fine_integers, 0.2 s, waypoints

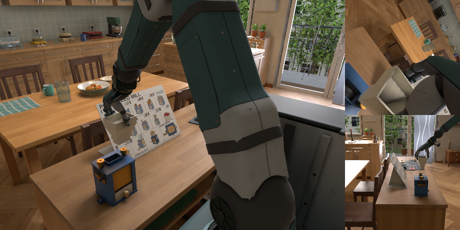R -120 -554 1106, -25 0 -97, 1 -100 -1, 67, tips 14 6 124, 24 88 126, 6 88 125. Base. Camera 334 89 1474, -69 -60 -42, -66 75 1
-12011,-55406,110640,-31117,-111,3960,6708,1439,622,12446,2394,8820,12554,606,8840,12543,0,0,0

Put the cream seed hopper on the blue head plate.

-12051,-55403,110675,-31116,-103,3960,5211,1519,2125,12389,2378,8039,12550,639,8086,12423,3112,2,14
